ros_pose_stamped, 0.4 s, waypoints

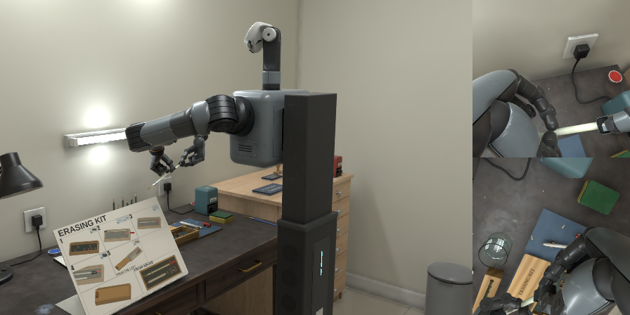R 605 -105 281, 11 90 -43, -23 -39 -89, 0, tips 16 37 122, 24 54 124, 6 45 63, -14 43 56. L 617 -40 245, -34 -58 -75, -90 -3 43, 0, tips 17 -37 108, 24 -51 110, 6 -45 63, -14 -43 56. Base. Camera -901 1301 696, 64 -75 -19, -76 -65 0
right_pose: {position: {x: 0.6048, y: -0.1053, z: 0.2810}, orientation: {x: -0.835, y: 0.127, z: 0.014, w: 0.536}}
right_gripper: {position: 0.0000}
right_thumb: {thumb_x: 0.0160, thumb_y: 0.0365, thumb_z: 0.1221}
right_index: {index_x: 0.0241, index_y: 0.0540, index_z: 0.1239}
right_middle: {middle_x: 0.0056, middle_y: 0.0451, middle_z: 0.0635}
right_ring: {ring_x: -0.0135, ring_y: 0.0427, ring_z: 0.0564}
left_pose: {position: {x: 0.6167, y: -0.0402, z: 0.2450}, orientation: {x: 0.717, y: -0.599, z: 0.060, w: 0.352}}
left_gripper: {position: 0.0000}
left_thumb: {thumb_x: 0.0169, thumb_y: -0.0368, thumb_z: 0.1082}
left_index: {index_x: 0.0243, index_y: -0.0514, index_z: 0.1098}
left_middle: {middle_x: 0.0056, middle_y: -0.0452, middle_z: 0.0630}
left_ring: {ring_x: -0.0136, ring_y: -0.0432, ring_z: 0.0564}
base: {forward: 0.0000, left: 0.0000, turn_left: 0.000}

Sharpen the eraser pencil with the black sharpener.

right_pose: {position: {x: 0.6049, y: -0.1059, z: 0.2805}, orientation: {x: -0.839, y: 0.098, z: -0.003, w: 0.535}}
right_thumb: {thumb_x: 0.0157, thumb_y: 0.0345, thumb_z: 0.1216}
right_index: {index_x: 0.0241, index_y: 0.0559, index_z: 0.1238}
right_ring: {ring_x: -0.0134, ring_y: 0.0428, ring_z: 0.0563}
left_pose: {position: {x: 0.6166, y: -0.0414, z: 0.2454}, orientation: {x: 0.715, y: -0.600, z: 0.061, w: 0.353}}
left_thumb: {thumb_x: 0.0244, thumb_y: -0.0587, thumb_z: 0.0962}
left_index: {index_x: 0.0233, index_y: -0.0275, index_z: 0.0849}
left_middle: {middle_x: 0.0056, middle_y: -0.0453, middle_z: 0.0629}
left_ring: {ring_x: -0.0135, ring_y: -0.0432, ring_z: 0.0563}
base: {forward: 0.0001, left: -0.0001, turn_left: 0.000}
